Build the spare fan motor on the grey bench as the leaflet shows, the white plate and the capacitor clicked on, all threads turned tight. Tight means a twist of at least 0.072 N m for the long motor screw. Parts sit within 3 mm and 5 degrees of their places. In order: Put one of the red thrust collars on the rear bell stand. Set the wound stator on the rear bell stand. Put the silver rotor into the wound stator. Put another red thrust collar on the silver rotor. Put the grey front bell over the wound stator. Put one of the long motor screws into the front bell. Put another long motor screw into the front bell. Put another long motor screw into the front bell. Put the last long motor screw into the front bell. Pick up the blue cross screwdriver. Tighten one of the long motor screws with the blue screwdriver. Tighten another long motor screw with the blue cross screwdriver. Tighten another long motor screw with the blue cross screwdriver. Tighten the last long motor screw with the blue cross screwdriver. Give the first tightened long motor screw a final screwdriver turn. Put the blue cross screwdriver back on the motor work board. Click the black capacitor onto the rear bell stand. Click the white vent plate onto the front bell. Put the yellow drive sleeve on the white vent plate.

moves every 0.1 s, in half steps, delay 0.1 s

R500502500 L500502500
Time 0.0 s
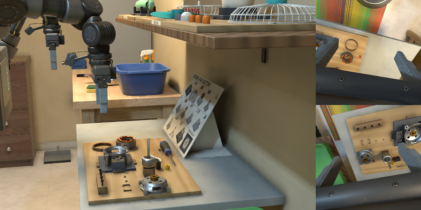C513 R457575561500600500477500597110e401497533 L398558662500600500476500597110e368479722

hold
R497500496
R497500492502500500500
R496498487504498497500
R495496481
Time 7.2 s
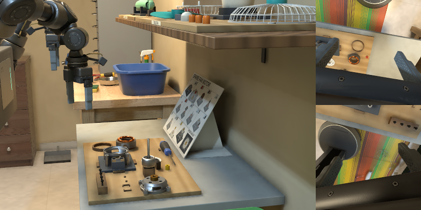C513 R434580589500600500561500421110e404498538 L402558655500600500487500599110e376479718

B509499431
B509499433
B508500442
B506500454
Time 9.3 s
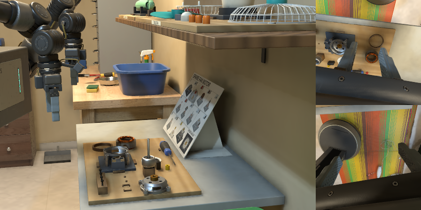C513 R420581561500600500537500407110e375498518 L425571638499600500488500599038e414487701

L592572528500458498500
L592570528500460500500
L595572530500460498500
L594572528500460498500
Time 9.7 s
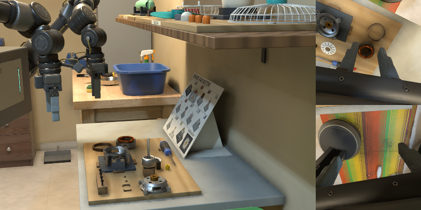C513 R420581561500600500537500407110e375498518 L443585643499600500461500592039e425497702

L594572528500458498500e538548497
L594570526500458498500
L596572527500458498500
L596572527500460498500
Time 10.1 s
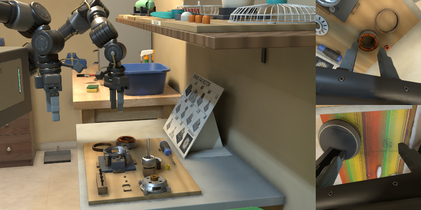C513 R420581561500600500537500407110e375498518 L461599649499600500437500578039e434508702

L594572528500460498500
L594570526500460498500
L594570526500458498500e536580483
L594570526500460498500e532584476
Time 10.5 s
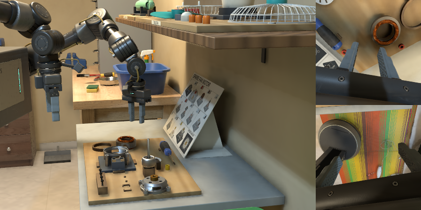C513 R420581561500600500537500407110e375498518 L480613655499600500418499558039e441521699

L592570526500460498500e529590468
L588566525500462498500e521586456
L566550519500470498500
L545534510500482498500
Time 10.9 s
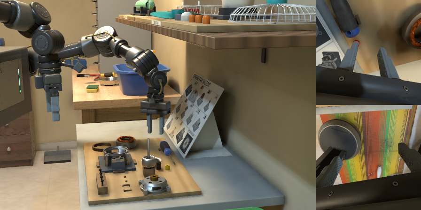C513 R420581561500600500537500407110e375498518 L498626660499600500406499533039e447539693

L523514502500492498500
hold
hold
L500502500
